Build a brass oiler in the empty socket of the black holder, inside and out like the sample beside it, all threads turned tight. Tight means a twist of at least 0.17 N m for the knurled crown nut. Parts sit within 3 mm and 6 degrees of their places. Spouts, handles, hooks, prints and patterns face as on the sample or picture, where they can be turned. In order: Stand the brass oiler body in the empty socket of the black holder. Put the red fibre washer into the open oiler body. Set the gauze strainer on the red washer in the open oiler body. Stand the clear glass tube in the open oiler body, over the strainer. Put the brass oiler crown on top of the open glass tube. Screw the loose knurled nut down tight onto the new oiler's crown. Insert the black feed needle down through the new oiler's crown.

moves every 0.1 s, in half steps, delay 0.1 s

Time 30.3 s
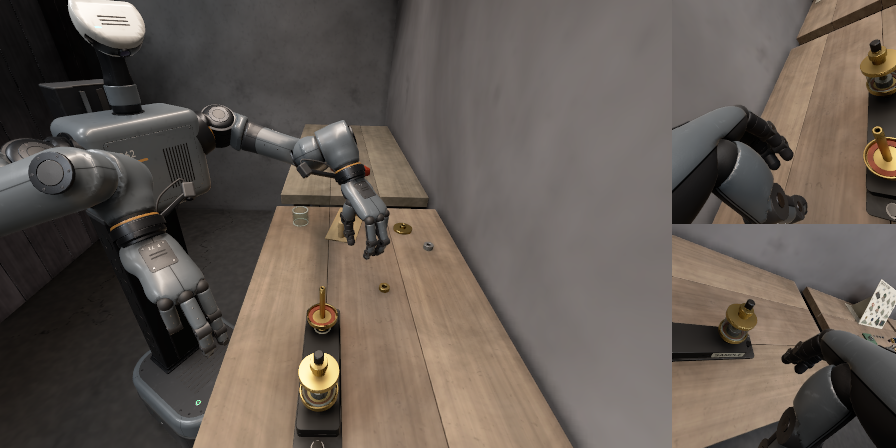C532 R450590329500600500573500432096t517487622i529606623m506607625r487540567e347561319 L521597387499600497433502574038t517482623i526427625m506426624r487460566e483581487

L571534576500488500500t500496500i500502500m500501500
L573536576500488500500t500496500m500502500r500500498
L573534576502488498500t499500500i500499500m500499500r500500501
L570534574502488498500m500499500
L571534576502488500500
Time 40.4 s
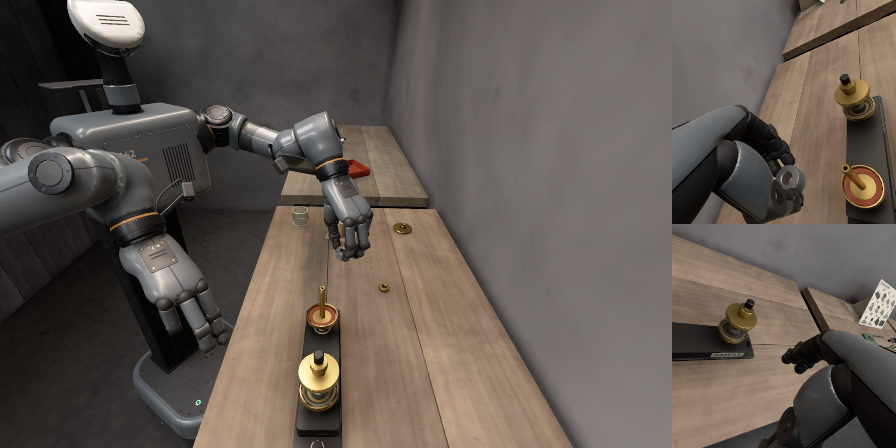C532 R450590329500600500573500432096t517487622i529606623m506607625r487540567e348562319 L501586365501600499443502582023t516475623i525435624m506435624r487458559e482576468

L472560478
L492562492
L500540498
L500520502
hold
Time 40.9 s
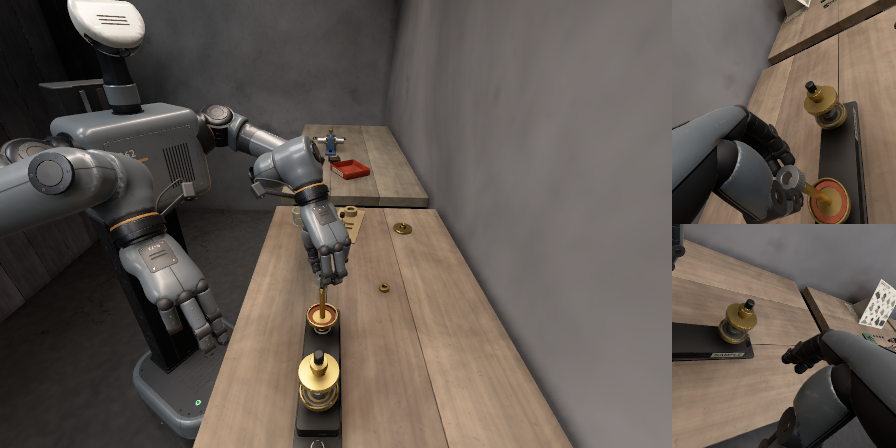C532 R450590329500600500573500432096t517487622i529606623m506607625r487540567e348562319 L496598361501600498445502583023t516475623i525435624m506435624r487458559e480582467

hold
hold
hold
hold
L500506500
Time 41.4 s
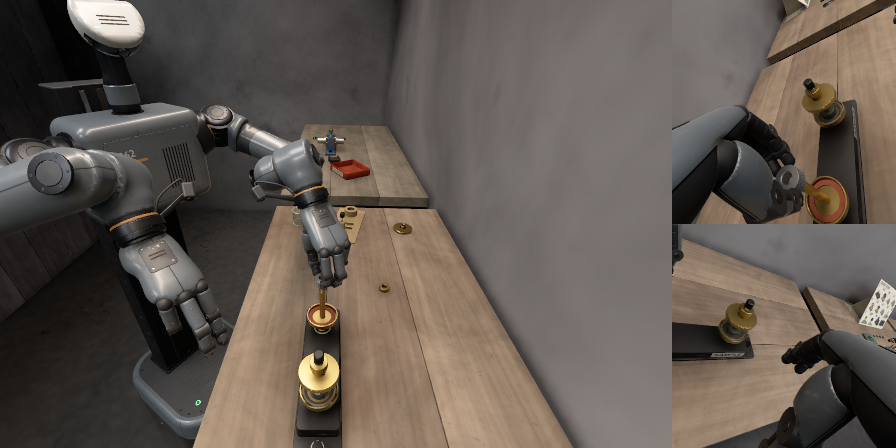C532 R450590329500600500573500432096t517487622i529606623m506607625r487540567e348562319 L496598361501600498445502583023t516475623i525435624m506435624r487458559e480582468

L500512498498500502500
L500510498
L502506500
L500504500
L500506500
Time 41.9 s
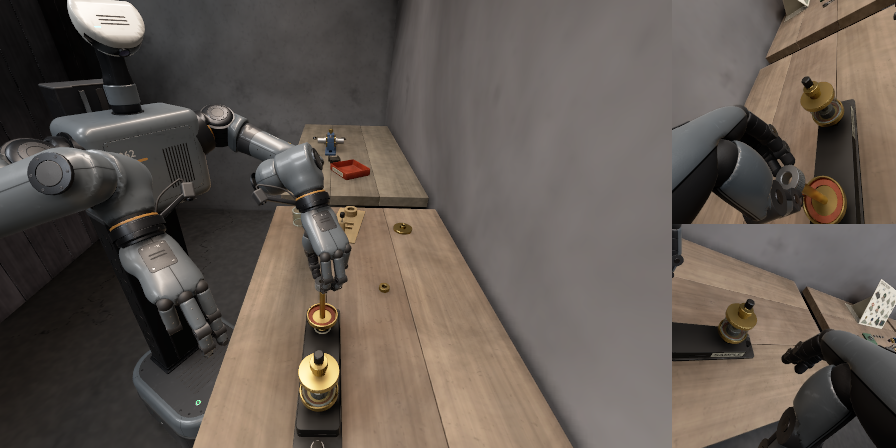C532 R450590329500600500573500432096t517487622i529606623m506607625r487540567e348562319 L496600360500600498445502583023t516475623i525435624m506435624r487458559e480583468

L500506500
L500510500
L500518500
L500528500
L498546500
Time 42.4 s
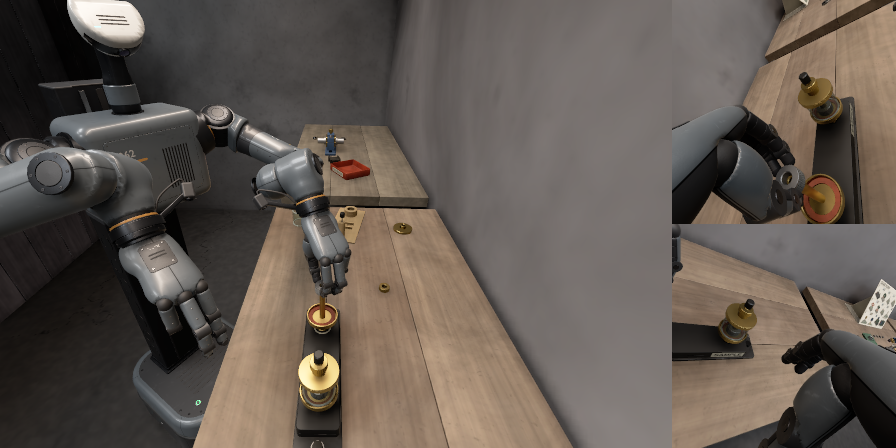C532 R450590329500600500573500432096t517487622i529606623m506607625r487540567e348562319 L496605360500600498445502583023t516475623i525435624m506435624r487458559e479585469

L498562500
L500564500
L500556500
L500540502
L500522500500500498500
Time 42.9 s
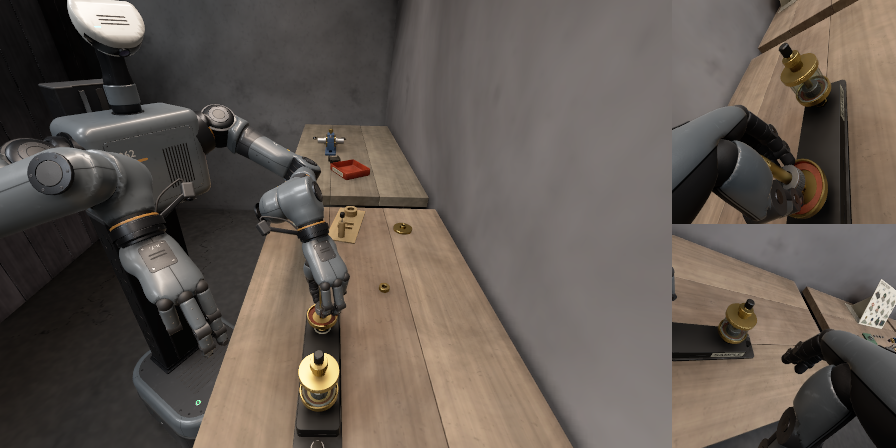C532 R450590329500600500573500432096t517487622i529606623m506607625r487540567e348562319 L496620360500600498445502583023t516475623i525435624m506435624r487458559e477592471

L500512500
hold
hold
hold
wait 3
R503502512500498500500t500505502i499495501m500494500 Lt500497500i500502500m500501500
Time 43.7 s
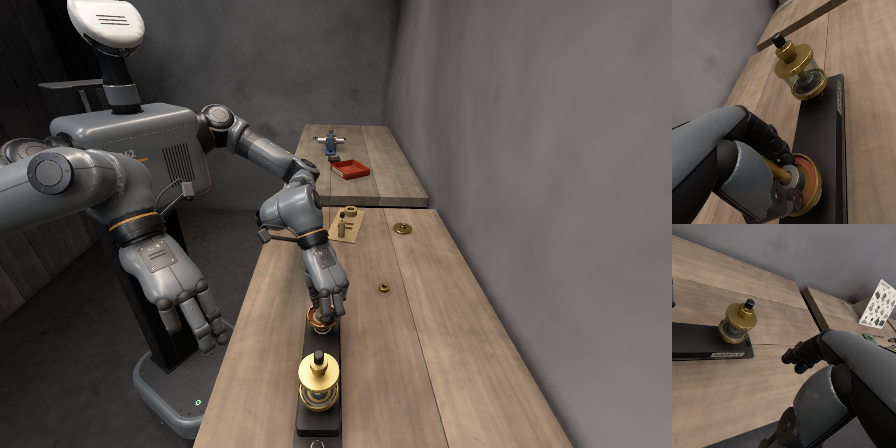C532 R450590329500600500573500432096t517487622i529606623m506607625r487540567e348562319 L496621360501600498445502583023t516474623i525435624m506435624r487458559e477592471

R504504528500494500500t500511502i499489501m500489500 Lt501500500i500501500m500501500
R510508551500488500500t500511502i499489501m500488500 L500502502500498500500t500501500i500499500m500499500
R513512575500484500500t500511500i499488500m500488500 Lt500502500i500498500m500498500
R515514591500482500500t500510500i500495500m500490500 L500500500t500502500i500497500m500497500
R517514601500480500500t500504500i500496500m500495500 L500500500500498500500t500503500i500497500m500497500
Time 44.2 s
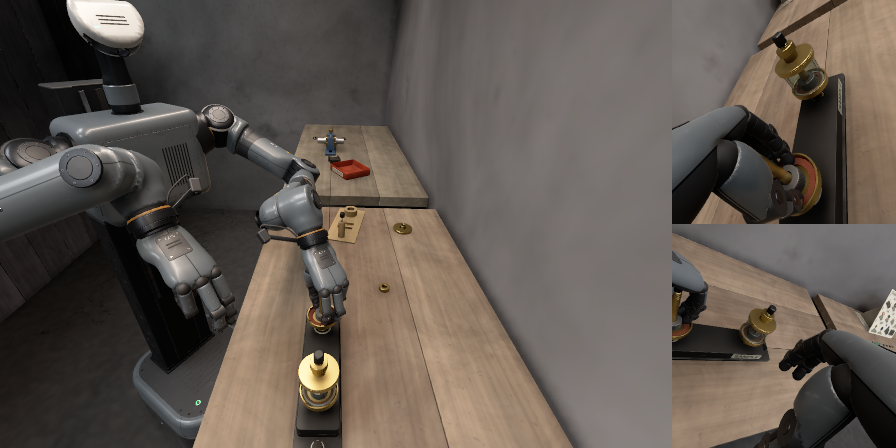C532 R452593342500600500579500439075t517501624i528591625m506592625r487540567e354564319 L496621360501600498444502583026t517475623i525433625m506433625r487458559e477592471

R515516603500478500500t500504500i500497500m500497500 Lt500504500
R516516605502478500500t500508500i500495500m500497500r500500499 L500496500m500497500
R515516603502480500500t500501500i500499500m500498500e567526515 L500484500t500504500
R515516603500478500500t500504500i500497500m500496500 L500468500
R516516605500478498500t500498500i500501500m500501500 L500442502t500499500m500499500r500501502e513472495
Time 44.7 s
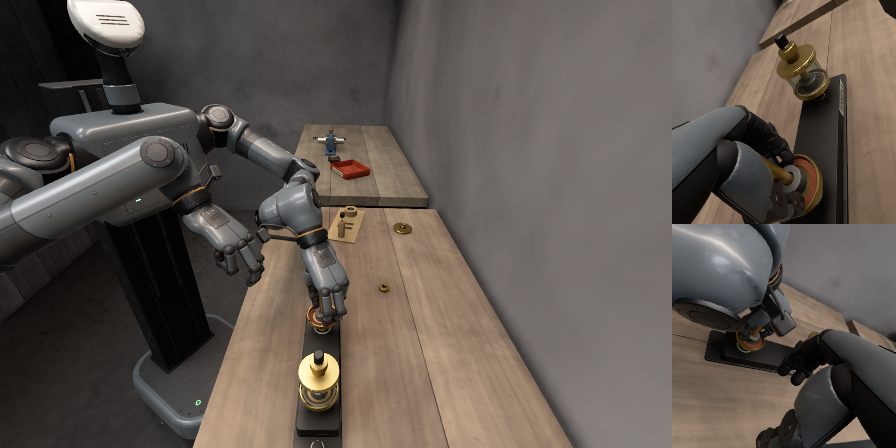C532 R456597370500600500590500456062t517508624i527587625m506587625r487540566e370570322 L496619360501600498444502583033t516479623i526430625m506430624r487458559e477591471

R516518615500474500500m500501500 L493416497i500499500r500501505e516458482
R518516607497476503500i500501500 L496398499r500501506
R517516603498478500500 L504398507r500500505
R515516603500478500500 L520422534504492499500t500499500r500500503
R513516604500478500500e568516548 L538452567502488500500r500500502
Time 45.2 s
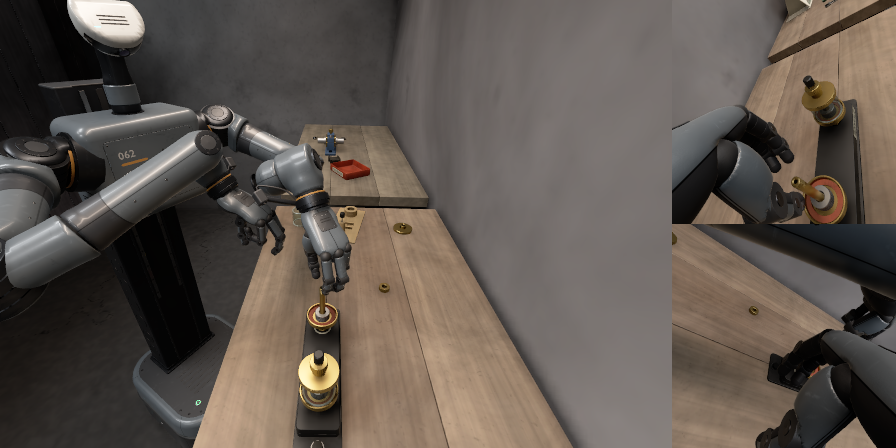C532 R461602399501600500597499475064t517507624i527587625m506587625r487540566e392573331 L497595362501600497443503582032t517478623i526430625m506429624r487459565e481581469

R516516605500478500500e565516553 L551484587500488500500
R516516607502478500500e562512558 L554504594500486500500
R518514605502478498500e559506560 L555512596500484500500
R515516601502480498500e554506564 L554514594502486500500
R515516601502480498500e550504566 L554514594502486500500
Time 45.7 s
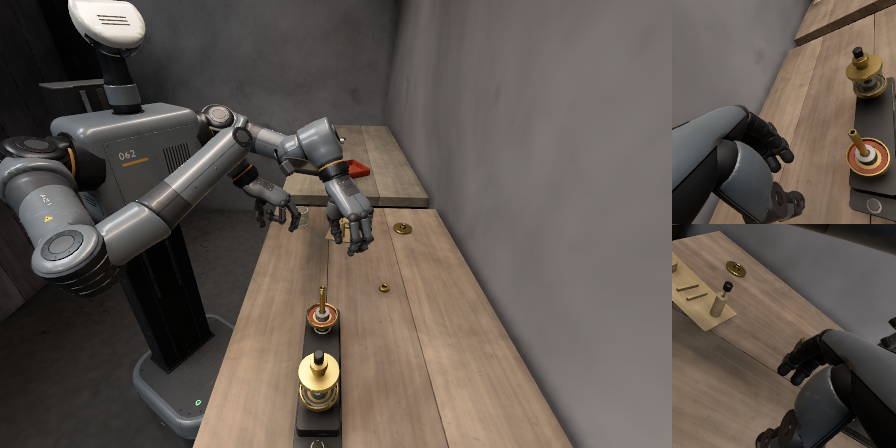C532 R465606430501600500600499498064t517507624i527587625m506587625r487540566e409576348 L512594388501600498432502573031t517477623i526430625m506429624r487460566e482582490

R513516604502478500500e547502571 L554514594502486500500
R514516606502478500500e544486568 L554514594500486502500
R515514603500478498500e542472568 L554512594500486500500
R515514601500478498500 L554514594502486500500
R515516599502478500500 L554514592502486500500
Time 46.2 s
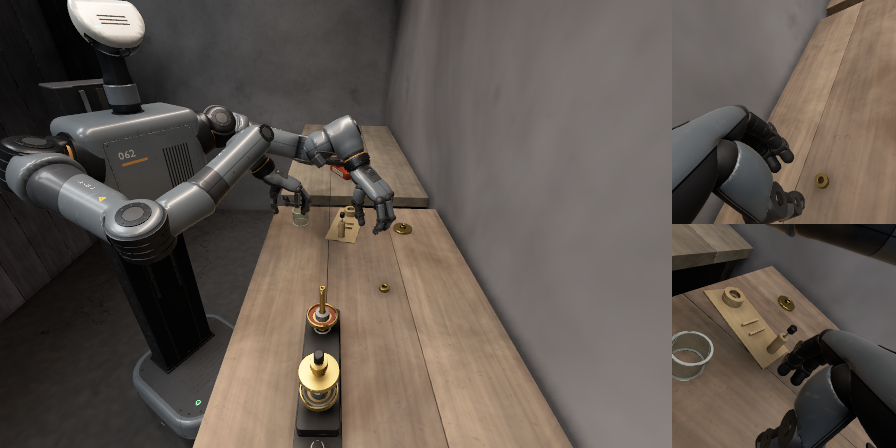C532 R469611456501600499599499516064t517507624i527587625m506587625r487540566e421572367 L526597412501600498424502565031t517477623i526430625m506429624r487460566e477582510

R515514591502478500500 L554512594502486500500e477486559
R512514581502480500500e516490560 L554512594500484500500e476484557
R509522568502484500500e514474550 L554512594500484500500e477486550
R508530554e511468540 L554514592502486500500
R507530529503498497500e508468525 L554514592502486500500
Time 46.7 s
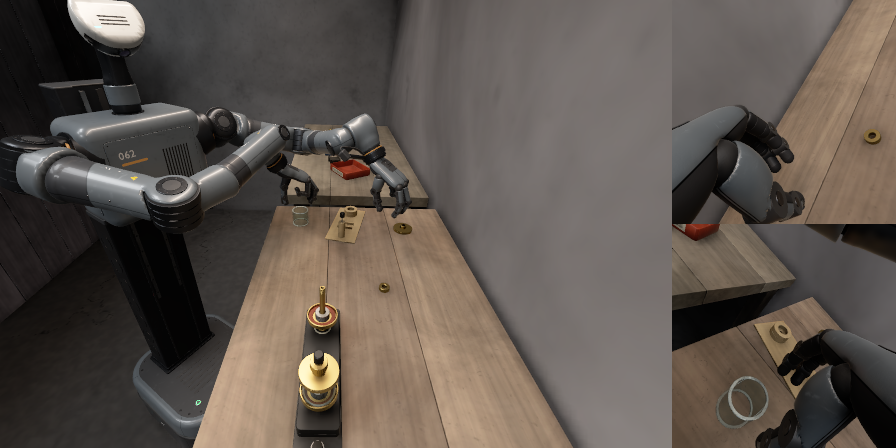C532 R472616478501600500594499533064t517507624i527587625m506587625r487540566e426567384 L541601438501600498415502553031t517477623i526430625m506429624r487460566e471579524

R505526511e504474509 L554514592500486500500
R502514502502500500500e502484502 L554514592502486500500
Re500498502 L552512591502486500500
L547510581500486500500
L540510569500486500500
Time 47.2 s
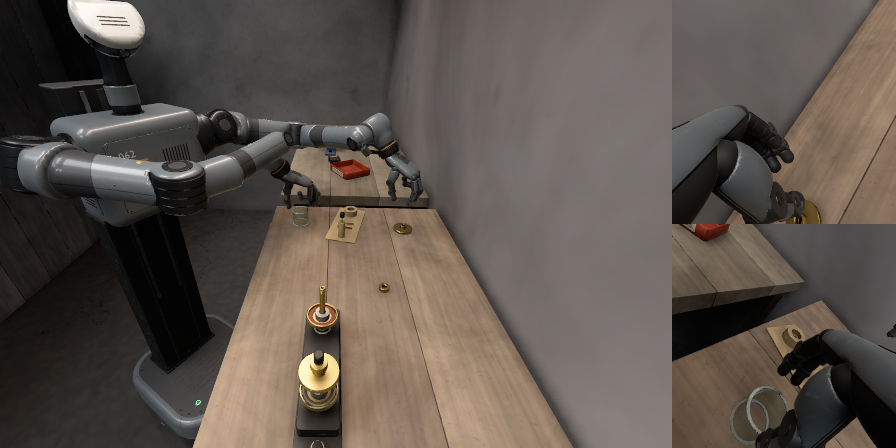C532 R473621481502600501594498534064t517507624i527587625m506587625r487540566e426564385 L556604463501600499409501542031t517477623i526430625m506429624r487460566e466576531

R498500498 L528510549502490500500
L518506533
L509504514
L503500503
hold
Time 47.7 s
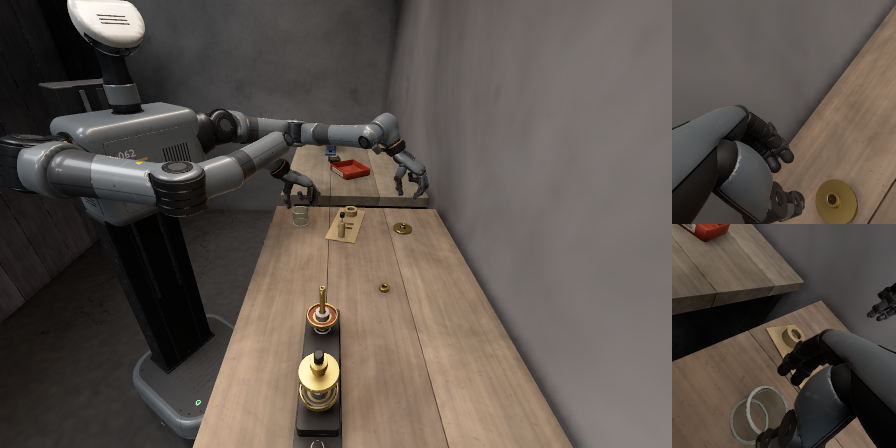C532 R473621481502600501594498534064t517507624i527587625m506587625r487540566e426564385 L562607473501600500407501536031t517477623i526430625m506429624r487460566e466576532

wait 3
L498500498
hold
hold
L500498498
hold
hold
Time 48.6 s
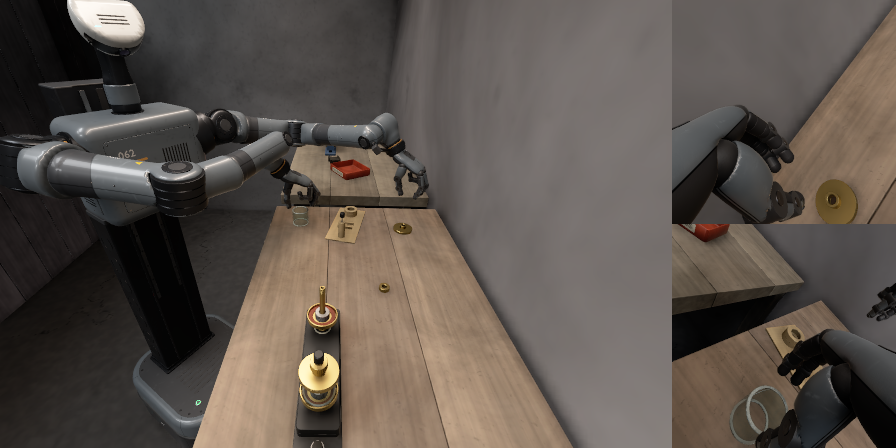C532 R473621481502600501594498534064t517507624i527587625m506587625r487540566e426564385 L562606472501600500407501536031t517477623i526430625m506429624r487460566e466576532

R498508500e501496504
R498516502e502490508
R498528502e502486510
R498538500e503484512
R500532498e502488508
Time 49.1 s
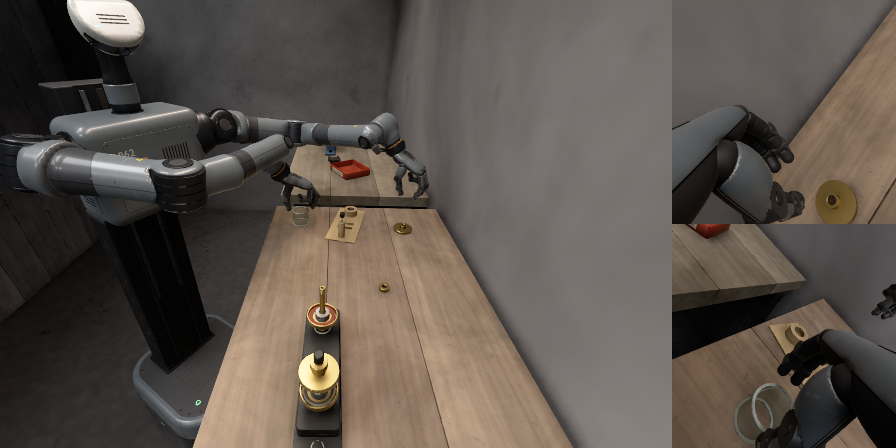C532 R473627481502600501594498534064t517507624i527587625m506587625r487540566e427561387 L562607472501600500407501536031t517477623i526430625m506429624r487460566e466576532

R500520498e501492504
R500510500e500494502
hold
hold
Rt500501500i500498500m500497500
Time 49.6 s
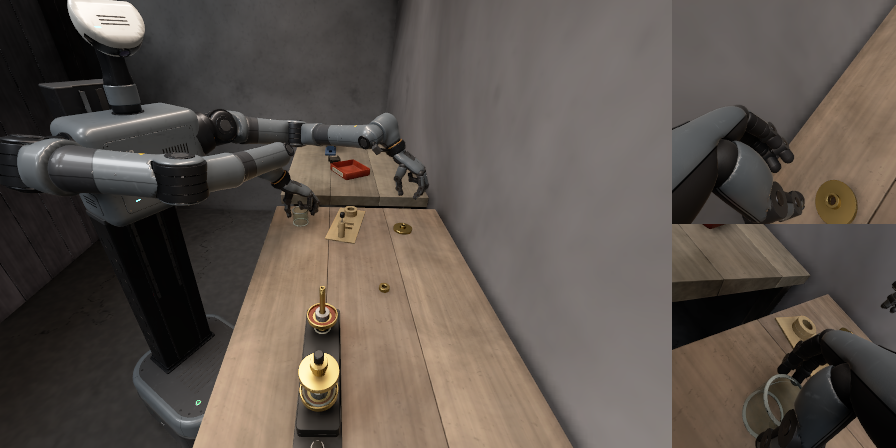C532 R473630481502600501594498534064t517507624i527587625m506587625r487540566e427560388 L562606472501600500407501536031t517477623i526430625m506429624r487460566e466576532

Rt500504500i500496500m500495500
Ri500495500m500495500
Ri500495500m500495500
Rt500503500i500495500m500495500
Rt500503500i500495500m500495500
Rt500504500i500495500m500495500
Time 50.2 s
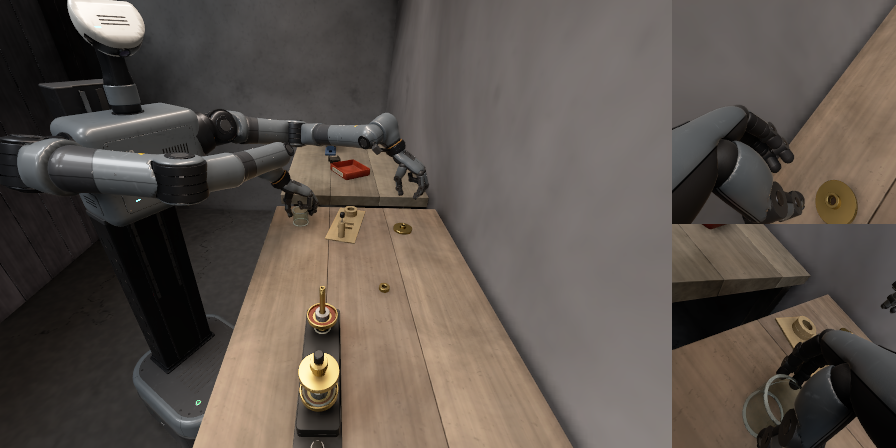C532 R473630481502600501594498534052t517511624i526579625m506579625r487540566e427560388 L562606472501600500407501536031t517477623i526430625m506429624r487460566e466576532

Rt500499500i500495500m500500499
Rt500501500i500499500m500499500
Rt500506499i500499499m500497499r500500499
Rt500511499i500497499m500495499r500500497
Rt500511499i500496499
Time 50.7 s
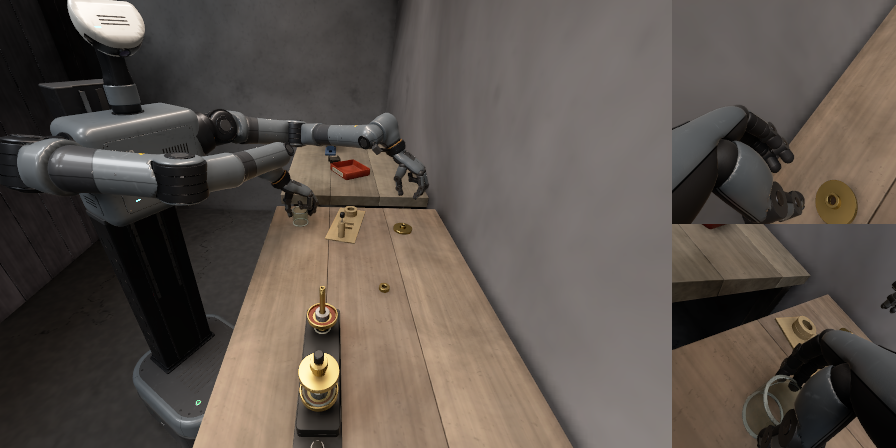C532 R473630481502600501594498534049t517512624i526578624m506578624r487540564e427560388 L562606472501600500407501536031t517477623i526430625m506429624r487460566e466576532

Rt501511499i500494500m500494499r500500497
Rt501511499m500493499r500500497
hold
Rr500500497
hold
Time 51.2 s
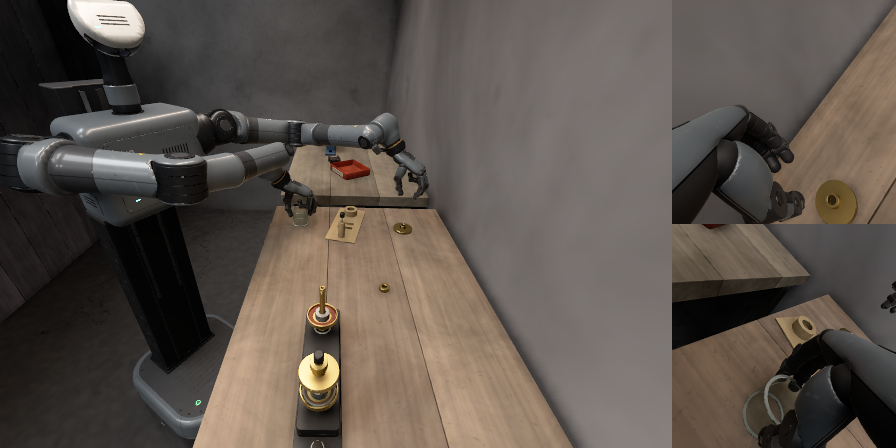C532 R473630481502600501594498534049t517512624i526577625m506577625r487540560e427560388 L562606472501600500407501536031t517477623i526430625m506429624r487460566e466576532

R500498498r500501497
R500486498e501480504
R500472498e503456503
R501452487r500501499e498434492
R505438470e494434473
R512442446500506500500e492456455
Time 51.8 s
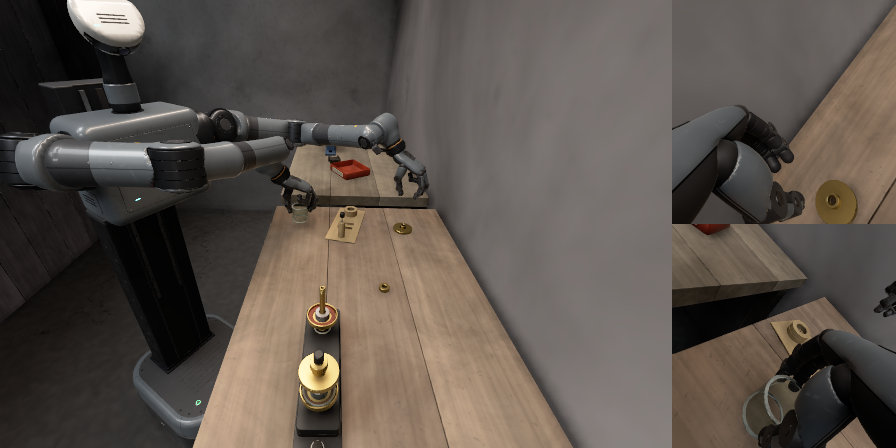C532 R473620478502600501594498534049t517512624i526577625m506577625r487542557e427548386 L562607473501600500407501536031t517477623i526430625m506429624r487460566e466576532

R514456427500512500500r500501499
R517466412500514500500
R519468403500514500500
R520466399498514502500
R520466399498514502500
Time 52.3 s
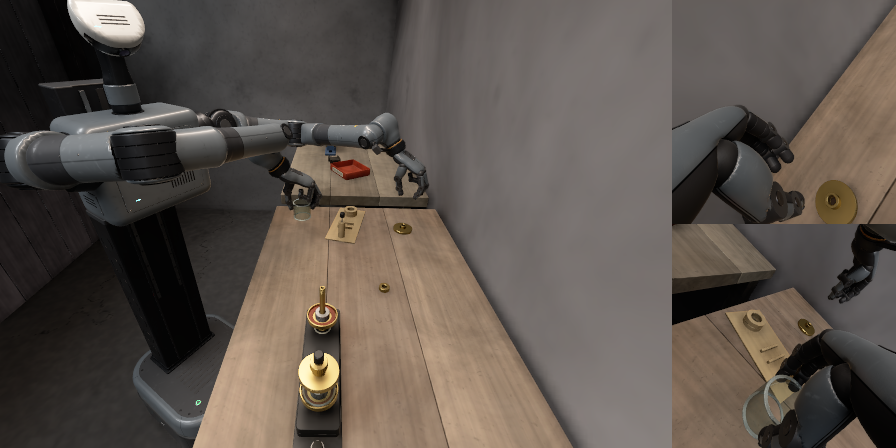C532 R478611457502600501597498523049t517512624i526577625m506577625r486543557e421542367 L562606472501600500407501536031t517477623i526430625m506429624r487460566e466576532

R518468401500514500500e468496431
R518468401500514500500e464502430
R520468401498514500500
R520466401498514500500
R520466401500514500500
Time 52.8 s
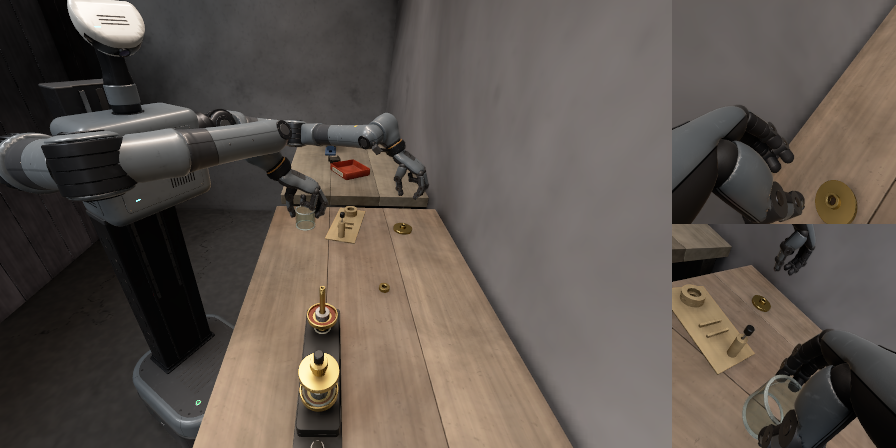C532 R483602430502600500599498510049t517512624i526577625m506577625r486543556e411540349 L562606472501600500407501536031t517477623i526430625m506429624r487460566e466576532

R518468399500514500500
R518468399500514502500
R520466401500514500500
R520466401498514500500
R520468401498514500500
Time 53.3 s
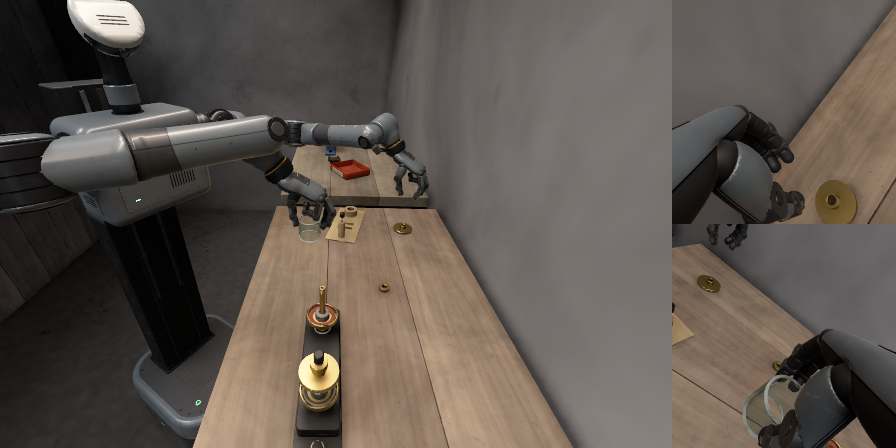C532 R489593402502600500600498497049t517512624i526577625m506577625r486543556e400538338 L562606472501600500407501536031t517477623i526430625m506429624r487460566e466576532

R520468401500514500500
R518466401500514500500
R518466399500514500500
R518472401500514500500
R518492410498514500500
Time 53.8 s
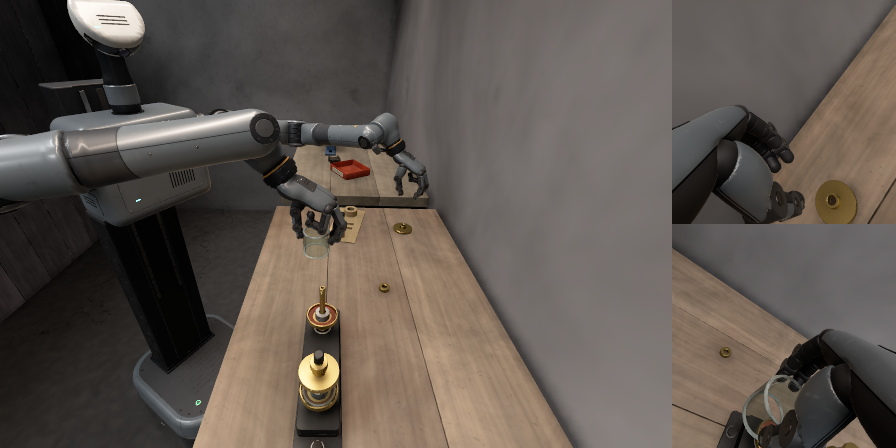C532 R494584375502600500599498483049t517512624i526577625m506577625r486543556e392538332 L562606472501600500407501536031t517477623i526430625m506429624r487460566e466576532

R515520423498512500500
R510560453
R504592483
R500598500
R498586502
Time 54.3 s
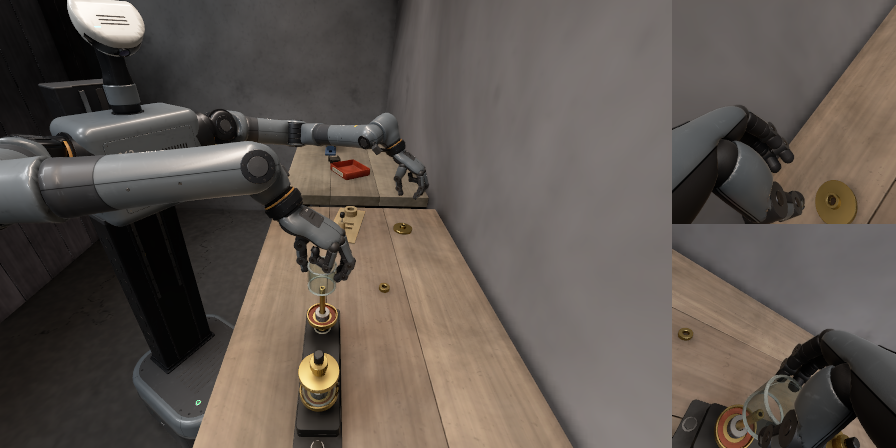C532 R497600361501600500597499477049t517512624i526577625m506577625r486543556e391545330 L562606472501600500407501536031t517477623i526430625m506429624r487460566e466576532

R498562502
R498536502
R500516500
hold
hold
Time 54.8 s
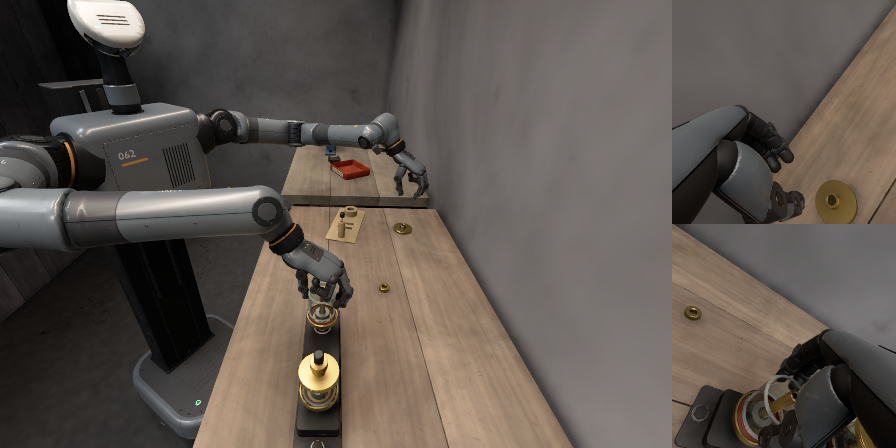C532 R497610361502600499597498477049t517512624i526577625m506577625r486543556e392549330 L562606472501600500407501536031t517477623i526430625m506429624r487460566e466576532

R498498500
hold
R498504500500500498500
R498510500
R498510500
R500506500
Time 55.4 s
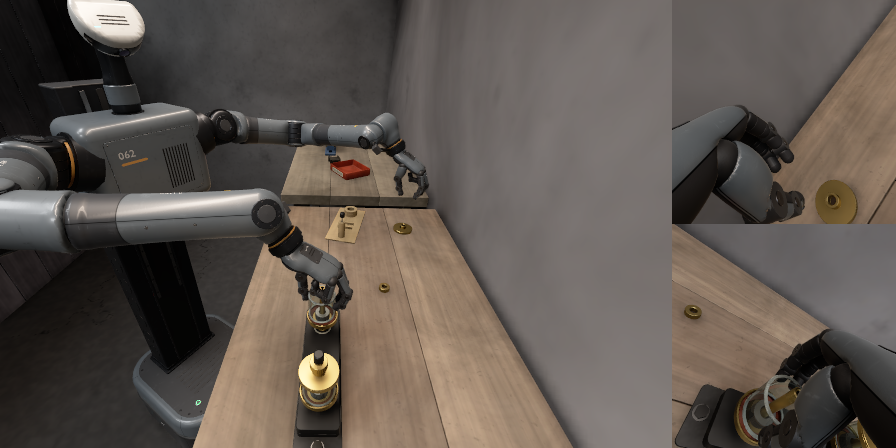C532 R497612362502600499597497477049t517512624i526577625m506577625r486543556e391549330 L562606472501600500407501536031t517477623i526430625m506429624r487460566e466576532

R500504500
R500504500
R500506500
R500508500
hold
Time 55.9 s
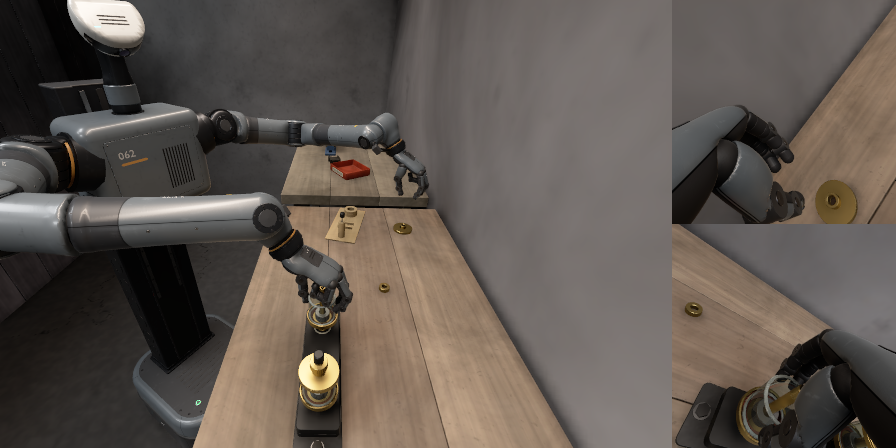C532 R497613362502600499597498477049t517512624i526577625m506577625r486543556e392550330 L562606472501600500407501536031t517477623i526430625m506429624r487460566e466576532

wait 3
Lt500504501i500495501m500504498
Lt500514502i502483502m500516487
Lt500526501i502473501m500526469
Lt501530498i503473498m500522459
Lt501523497i502482497m500511469
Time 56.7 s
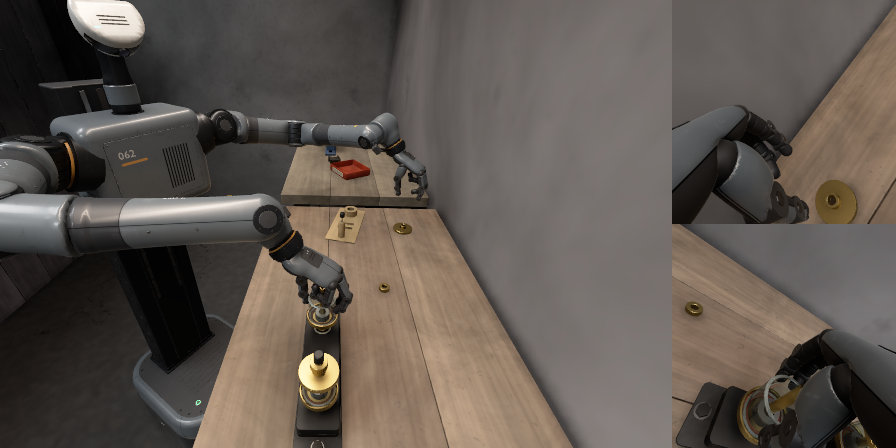C532 R497613362502600499597497477049t517512624i526577625m506577625r486543556e392550330 L562606472501600500407501536050t516496626i528408627m506451602r487460566e466576532

Lt500512497m500501483
Lm500500493
Lm500500495
Rt501509500i500496500m500495499 Lt500498501i500502501m500500497
Rt500503500i500499500m500498500 L500502500t500492502i499508501
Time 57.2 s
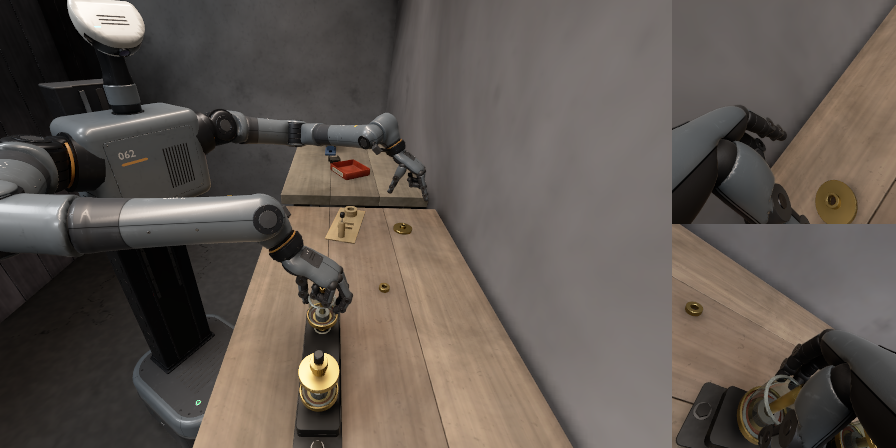C532 R497613362502600499597497477049t517512624i526577625m506577625r486543556e392550330 L562606472501600500407501536071t517513622i529395624m506457576r487460566e466576532

Rt500499500i500501500m500501500 L500504500500498500500t500489502i499511501
R498502500502498500500t500499500 L500508500500496500500t500489501i499512500
Rt500498500i500502500m500502500 L500510500500496500500t500490498i499511494
R500500500500498500500t500498500i500503500m500503500 L498514500500494500500t500490493i499512489
R500498500t500495500i501507500m500508500r500499502 L498520500500492500500t500489487i499512485
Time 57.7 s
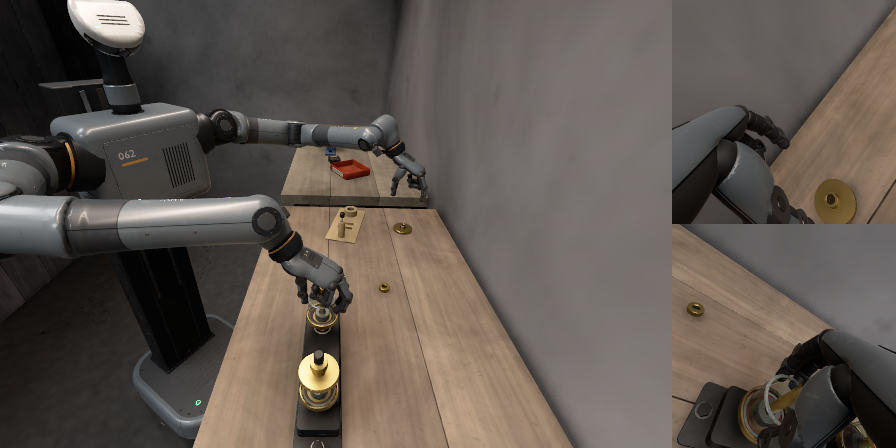C532 R497614362503600500598497478054t517509624i526579625m506580625r486543556e391551330 L562609472501600500406501533043t517496622i527416620m506456575r487460566e465577532

R500496500t500496500i501507500m500507500r500499505 L500524500500488500500t500488486i499510489
R500494500t500499500m500504500r500499505 L500528500500488500500t500489490i499510495
R500486500r500499506 L498530498500488500500t500490495i500503499
R500474500r500499505 L498530500500486500500t500497499i500504500
R500450500r500499504 L500528500500486500500t500497500i500501500
